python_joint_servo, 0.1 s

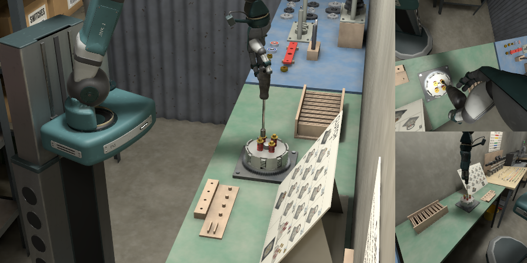R joints -46 12 98 59 -94, 422 324 296, 56 -29 -78, -53 60 -60, 52, tips 11 14 124, 26 79 125, 7 84 125. Torso joints 663. Base. Camera 1182 -1097 1041, -50 71 -50, 83 56 -2
arm.servo_j([-0.800, 0.215, 1.718, 1.022, -1.632])
arm.gripper.move(0.052)
arm.move_thumb(0.011, 0.014, 0.124)
arm.move_index(0.026, 0.079, 0.125)
arm.move_middle(0.007, 0.084, 0.125)
torso.move(0.663)
base.move(0.000, 0.000, 0.000)

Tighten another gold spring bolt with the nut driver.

arm.servo_j([-0.789, 0.116, 1.878, 0.741, -1.263])
arm.move_thumb(0.014, 0.014, 0.124)
arm.move_index(0.024, 0.080, 0.125)
arm.move_middle(0.007, 0.080, 0.125)
